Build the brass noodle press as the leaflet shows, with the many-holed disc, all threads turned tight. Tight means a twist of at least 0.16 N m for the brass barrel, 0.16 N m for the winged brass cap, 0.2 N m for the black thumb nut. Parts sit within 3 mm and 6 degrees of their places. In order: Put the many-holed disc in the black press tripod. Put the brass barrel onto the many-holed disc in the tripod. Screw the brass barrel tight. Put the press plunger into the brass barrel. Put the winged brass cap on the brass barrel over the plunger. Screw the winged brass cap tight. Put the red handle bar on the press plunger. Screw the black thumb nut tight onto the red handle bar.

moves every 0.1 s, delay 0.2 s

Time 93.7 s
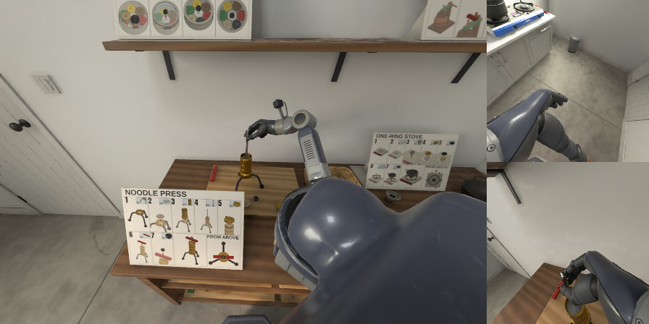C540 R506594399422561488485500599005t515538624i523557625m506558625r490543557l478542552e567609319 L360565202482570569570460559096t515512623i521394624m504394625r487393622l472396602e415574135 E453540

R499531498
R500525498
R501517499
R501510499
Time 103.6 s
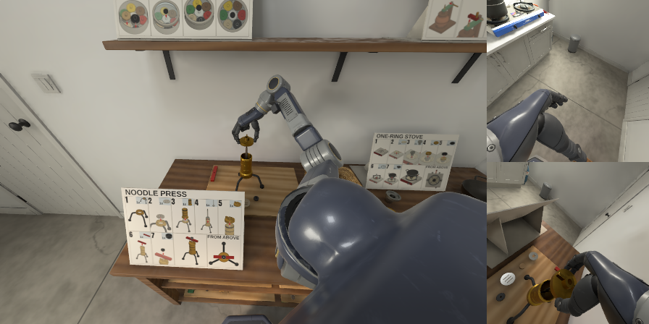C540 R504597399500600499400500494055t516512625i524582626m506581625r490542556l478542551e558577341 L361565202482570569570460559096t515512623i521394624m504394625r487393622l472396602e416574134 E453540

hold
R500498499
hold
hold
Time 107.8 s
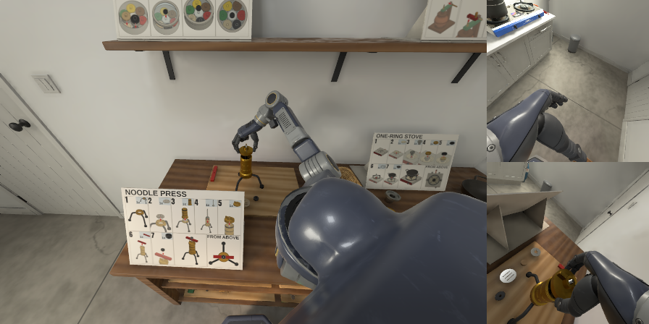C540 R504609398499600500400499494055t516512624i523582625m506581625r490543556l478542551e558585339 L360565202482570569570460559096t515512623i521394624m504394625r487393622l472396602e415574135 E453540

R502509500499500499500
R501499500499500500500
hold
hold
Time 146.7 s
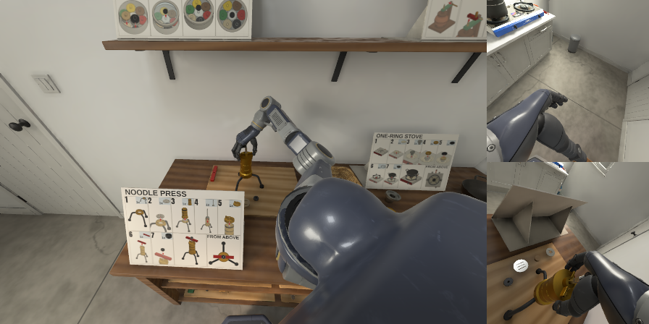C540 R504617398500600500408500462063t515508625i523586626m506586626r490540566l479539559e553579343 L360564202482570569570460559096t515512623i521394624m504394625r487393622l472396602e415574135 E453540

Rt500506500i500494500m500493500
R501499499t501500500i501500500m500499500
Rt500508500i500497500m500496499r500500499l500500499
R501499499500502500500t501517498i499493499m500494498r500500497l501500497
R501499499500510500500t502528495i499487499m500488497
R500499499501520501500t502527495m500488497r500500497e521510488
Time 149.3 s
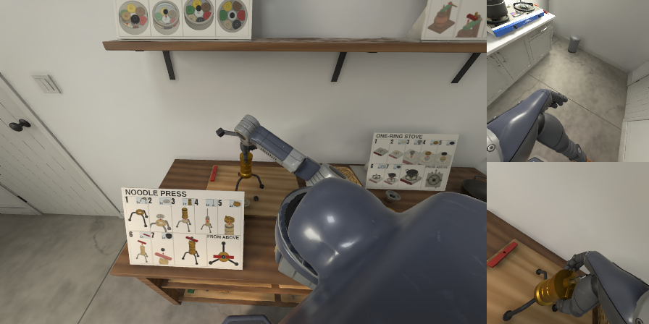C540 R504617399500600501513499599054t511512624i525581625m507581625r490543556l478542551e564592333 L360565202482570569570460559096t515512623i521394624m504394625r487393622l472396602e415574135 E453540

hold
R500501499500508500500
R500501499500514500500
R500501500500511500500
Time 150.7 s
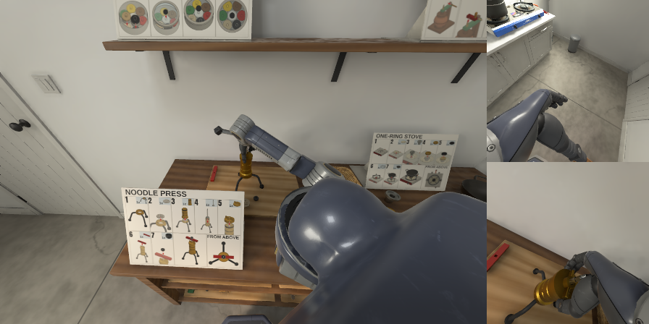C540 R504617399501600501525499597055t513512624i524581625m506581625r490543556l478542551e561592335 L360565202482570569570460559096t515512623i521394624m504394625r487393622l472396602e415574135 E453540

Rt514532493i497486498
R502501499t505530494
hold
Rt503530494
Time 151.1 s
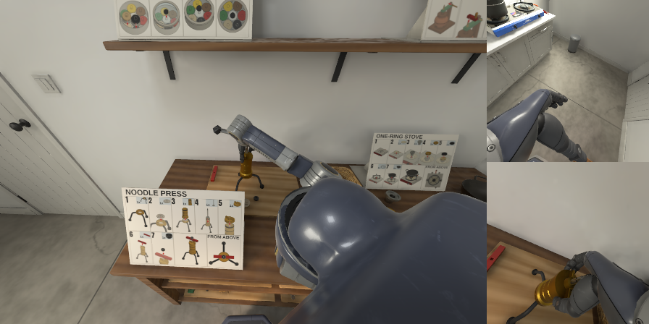C540 R504618399501600501532499595054t521512624i523580625m506581625r490543556l478542551e560592336 L360565202482570569570460559096t515512623i521394624m504394625r487393622l472396602e415574135 E453540

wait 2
R503502499499506500500t502530494
R503502499499509500500
R503502499499507500500
hold
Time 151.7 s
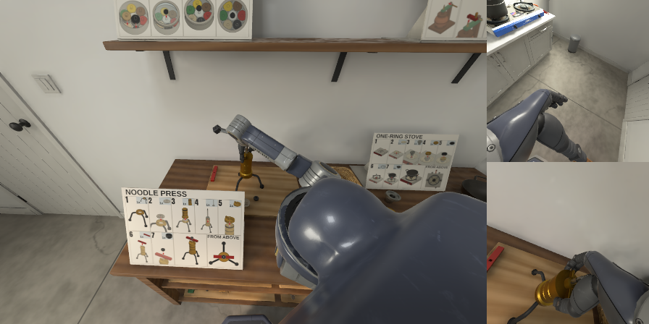C540 R503618399501600501536499593054t518512624i523580625m506582625r490543556l478542551e559592336 L361565202482570569570460559096t515512623i521394624m504394625r487393622l472396602e416574135 E453540

R504502498
hold
Rt500529494i499488499
hold
Rt499529494
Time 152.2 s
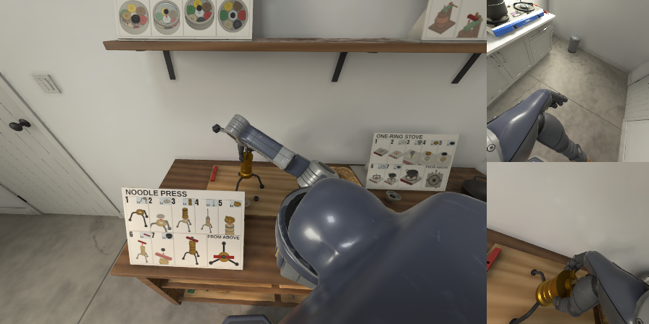C540 R503618399500600501539499592053t520513624i523579625m506582625r490543556l478542551e558592337 L361565202482570569570460559096t515512623i521394624m504394625r487393622l472396602e416574135 E453540

hold
R504502499499502499500t498529494m500484496
R504502499499506499500
R504502499499511500500
R505502498499513500500
R505502498499512500500e492496505
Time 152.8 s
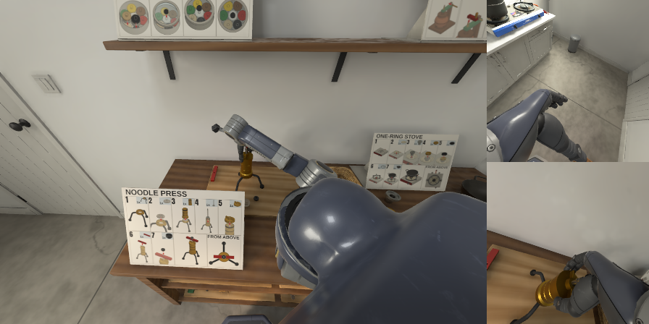C540 R503618399501600501544499590053t517513624i524579625m506582625r490543556l478542551e557592337 L361565202482570569570460559096t515512623i521394624m504394625r487393622l472396602e416574135 E453540

R505503499499508500500e495497503
hold
hold
hold
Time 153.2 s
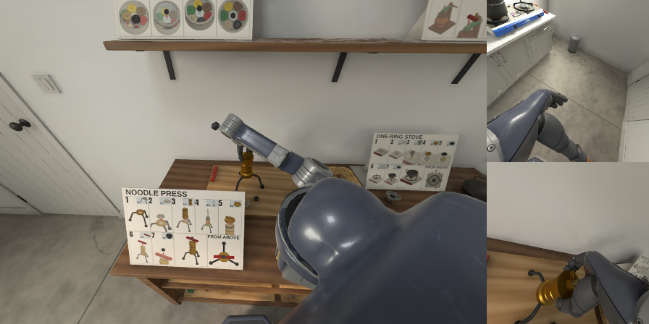C540 R503618399501600502554498584053t514513624i524578625m507583625r490543556l478542551e554591339 L361565202482570569570460559096t515512623i521394624m504394625r487393622l472396602e416574135 E453540

hold
R502500500500500500500
hold
R502500499
Rt505529494i498490498m499482496
hold
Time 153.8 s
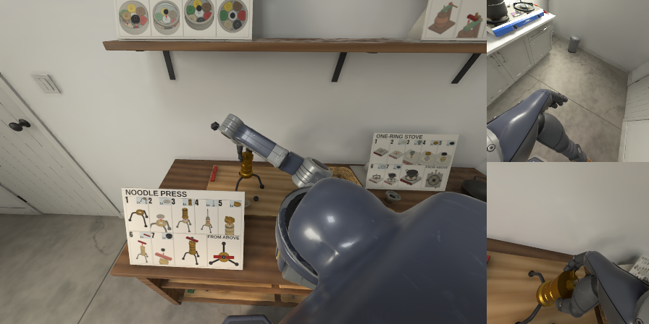C540 R503618399501600502553498585053t514513624i524578625m507583625r490543556l478542551e554591339 L361565202482570569570460559096t515512623i521394624m504394625r487393622l472396602e416574135 E453540

R501499499500500500500
hold
hold
hold
R504501497499502500500t504524496i499492499m499485497
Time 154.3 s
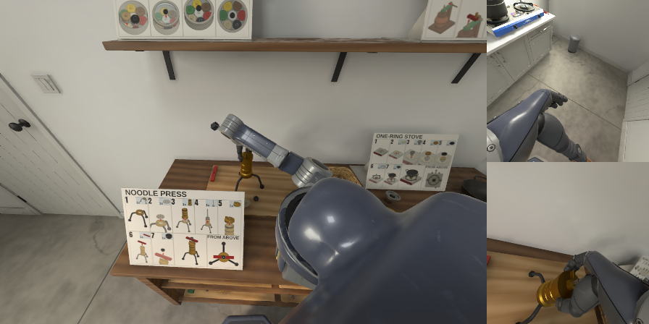C540 R502618399500600502553498585053t514513624i524578625m507583625r490543556l478542551e554591339 L361565202482570569570460559096t515512623i521394624m504394625r487393622l472396602e416574134 E453540

R505502496498502500500t502509500i500497500m500494500
R505503496498497499500t500499500i500501500m500501500
R504503497499489499500t500498500i499502500m500502500
R503503498499473500500t499497500i499503500m500503500
R503501498499458500500t499496500i499502500m500503500e533504481
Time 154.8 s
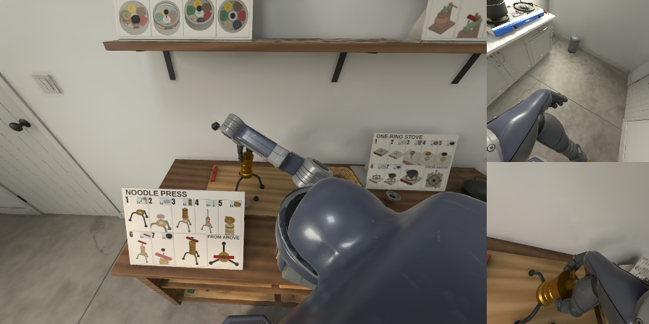C540 R503618399501600501551498586055t516512624i525579625m507584625r490543556l478542551e555591338 L361565202482570569570460559096t515512623i521394624m504394625r487393622l472396602e416574135 E453540

R502499497499451500500t499496500i500503500m500504500r500498503l500499501
R501499498500449500500t500498500m499501500r500498506l501498505e529502479
R500499499500450501500i500502500m499498500r500499505l500498504
R500499500500451501500t500501500i500500501r500500503l501498504
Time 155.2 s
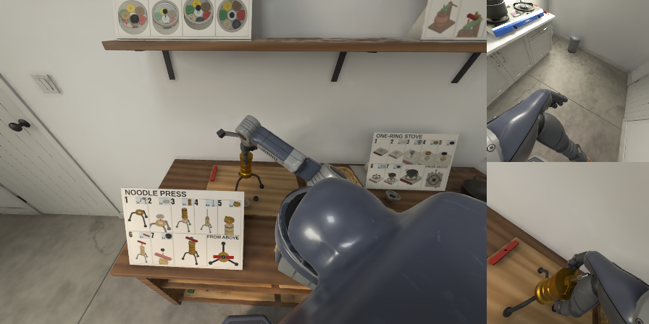C540 R504618398501600500499500600064t515508624i524585625m507588625r490542556l478542551e566593331 L360564202482570569570460559096t515512623i521394624m504394625r487393622l472396602e415574135 E453540

R500499500500451501500m500498500r500500502l500499504
R501499500500452501500t500501500i500499500r500500502
R501498500501459501500r500500502
R501498499501468501500r500500502l501500502e492492510
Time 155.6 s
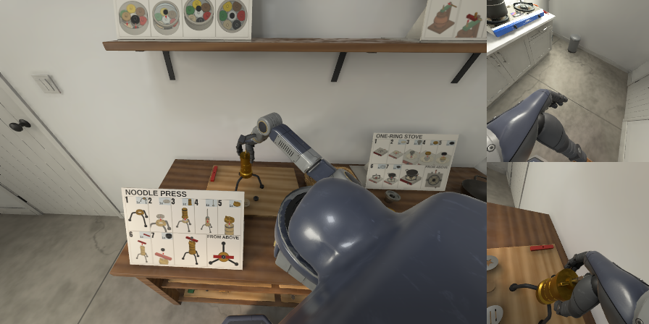C540 R504619398501600500432501573064t515507624i524586626m506586625r490541562l479539556e572593327 L360565202482570569570460559096t515512623i521394624m504394625r487393622l472396602e415574135 E453540

R500499499500481501500r500500502
R501500499500493501500r500500502
R501499499
R501499499500500500500
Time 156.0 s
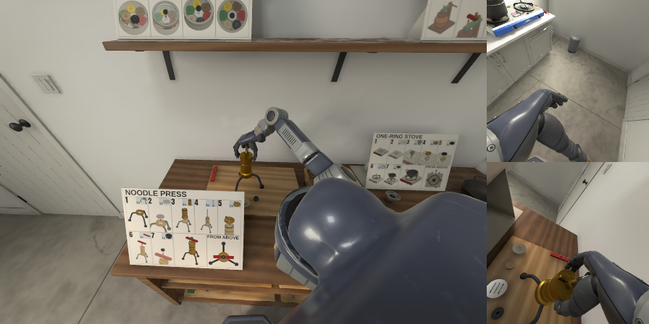C540 R504618398500600500406500533063t515508624i524586625m506586625r490541564l479539559e569590331 L360565202482570569570460559096t515512623i521394624m504394625r487393622l472396602e415574135 E453540

hold
hold
hold
R501497501t500507500i500493500m500493500
R502496502500500499500t500503500i500499500m500499500
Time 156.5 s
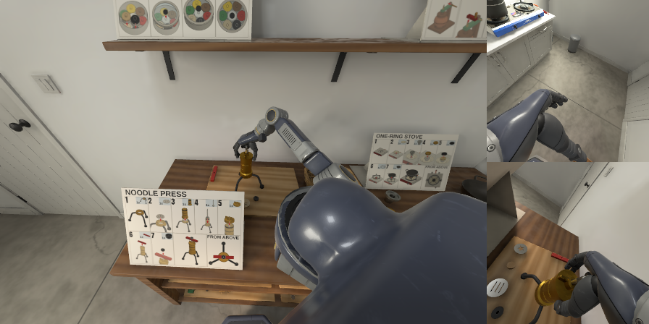C540 R504618398500600500405499532063t515508624i524586625m506586625r490541566l479539560e568590331 L360565202482570569570460559096t515512623i521394624m504394625r487393622l472396602e415574135 E453540

Rt501512499i499495500m500496499r500500499l500501498
R501499500500502500500t501521497i499492499m500492498r500500497l500500497
R500500499500508500500t501529495i499486498m500487497
R500500499500514500500i499487499r500500497l501500497
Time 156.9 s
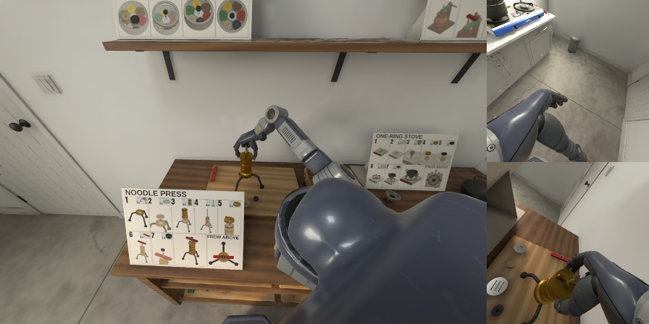C540 R504618399501600500405501532057t515511624i524583625m506583625r490541565l479539559e568589332 L360565202482570569570460559096t515512623i521394624m504394625r487393622l472396602e415574135 E453540

R500500500500517500500t503530494i498484498m500485497r500500497
R500500500501516500500t506530494l501501498
R501500501501511500500t509530494m499485497r500500497l500500498e505500496
Rt512531494i497486498l500500498
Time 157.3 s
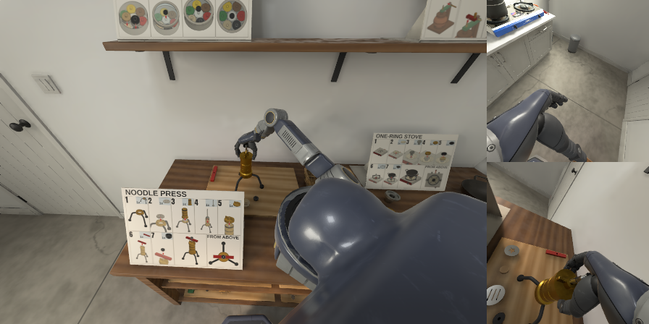C540 R504618399500600500414500550054t509512624i525580625m507582625r490541561l479539555e570591330 L360565202482570569570460559096t515512623i521394624m504394625r487393622l472396602e415574135 E453540

hold
Rt513531494r499501498l500501498
R501500500
Rt514531494r500501498
hold
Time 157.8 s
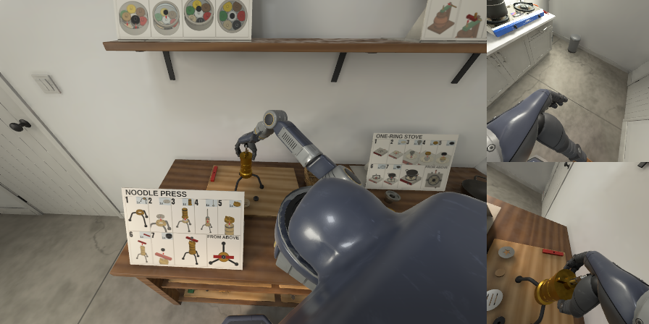C540 R504618399500600500416500555054t510512624i525580625m507582625r490541558l479540553e571591329 L360565202482570569570460559096t515512623i521394624m504394625r487393622l472396602e415574135 E453540

Rr500501499l500501499
Rt509524496i497489499m499489498
R501499500500501500500t503508500i499496500m500496500
R502498500t499499500i500501500m500501500r500499500l500499501
Rt499498500i500502500m500502500
R501498500500501500500t500497500i500503500m500503500
Rt500496500i500504500m500504500
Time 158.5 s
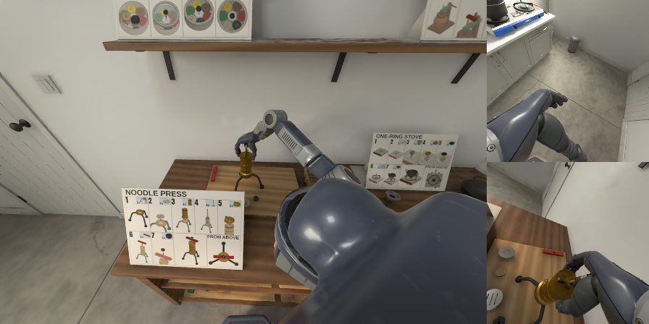C540 R504618399500600500416500555057t512510624i526581625m507582625r490542556l478541551e571591329 L360565202482570569570460559096t515512623i521394624m504394625r487393622l472396602e415574135 E453540

Rm500503500
Rt501495500i499505500m500504500r500499502l501500502
R501498499498500501500t502495500i499505500m500504500r500499506l500500503
R501496499496501503500t502497500i498504500l500499503
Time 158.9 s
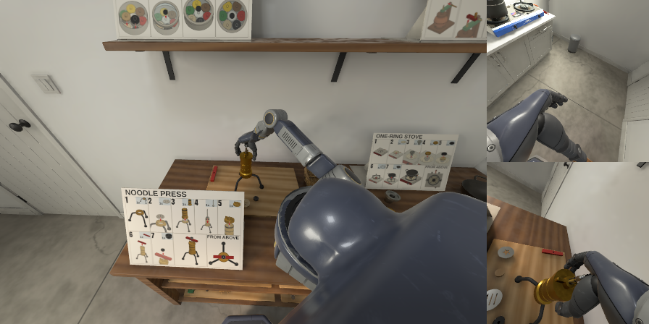C540 R504617399500600500417500555065t512507624i526586625m507586625r490541557l478540552e571590329 L360565202482570569570460559096t515512623i521394624m504394625r487393622l472396602e415574135 E453540

R501492500493502506500t502499500l500500502
R502489501489503508500r500500502l500500502
R502485502486503509500r500500502l501500502
R502482502485503510500r500500502
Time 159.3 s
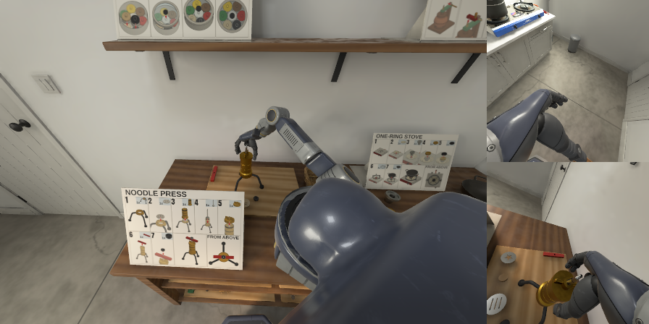C540 R504615399494599492418500557073t514503624i524590625m507590625r490540563l478540556e570590330 L360565202482570569570460559096t515512623i521394624m504394625r487393622l472396602e415574135 E453540

R502478501485504511500r500500502l500500502
R503474501486504511500r500500502l500500502e495487508
R503474502486504511500e494486509
R503475503485504512500e491488509
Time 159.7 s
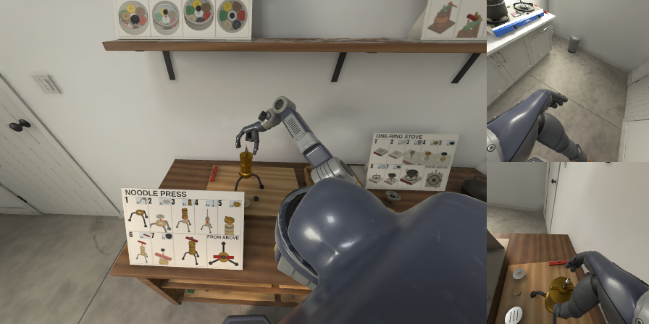C540 R504606399478593471421500561073t515503624i524590625m507590625r490540565l478540558e567587333 L360565202482570569570460559096t515512623i521394624m504394625r487393622l472396602e415574135 E453540

R502478505485504512500
R503483507486504512500
R503487507488503511500
R502490506489503510500
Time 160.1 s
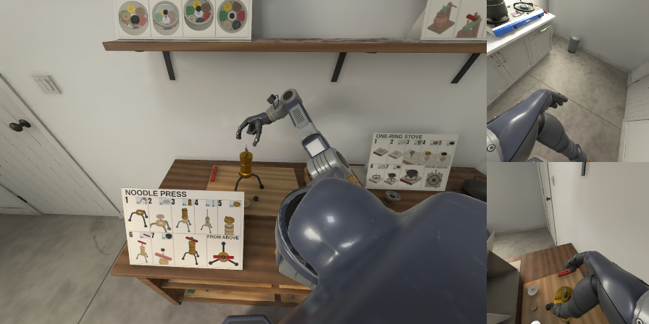C540 R504596401460579454425501566073t515503624i524590625m507590625r490540566l478540559e563581338 L360565202482570569570460559096t515512623i521394624m504394625r487393622l472396602e415574135 E453540

R502493504492502507500
R502496501496501504500
R501498500498501502500
hold
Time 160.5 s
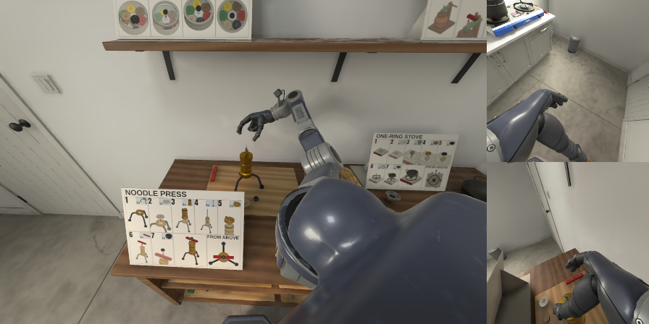C540 R505592403448566445427500569073t515503624i524590625m507590625r490540566l478540559e558578341 L360565202482570569570460559096t515512623i521394624m504394625r487393622l472396602e415574135 E453540

R500499499
hold
B501501500
B507505505
B518513514
